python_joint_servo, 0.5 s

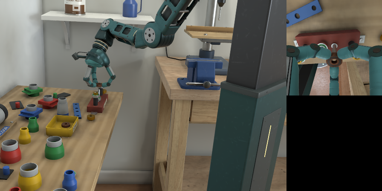R joints 1 28 66 40 -98 86, 525 64 76, 0 0 -100, 12 -99 0, 22, tips 0 -15 135, 13 8 135, -23 13 136. Torso joints 774. Base. Camera -500 880 501, 65 -69 -33, -72 -70 6
arm.servo_j([0.017, 0.483, 1.158, 0.703, -1.711, 1.507])
arm.gripper.move(0.022)
arm.move_thumb(0.000, -0.015, 0.135)
arm.move_index(0.013, 0.008, 0.135)
arm.move_middle(-0.023, 0.013, 0.136)
torso.move(0.774)
base.move(0.000, 0.000, 0.000)

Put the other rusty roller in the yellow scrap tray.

arm.servo_j([-0.151, 0.389, 1.451, 0.716, -1.757, 1.768])
arm.gripper.move(0.007)
arm.move_thumb(0.000, -0.012, 0.133)
arm.move_index(0.007, 0.004, 0.130)
arm.move_middle(-0.015, 0.008, 0.131)
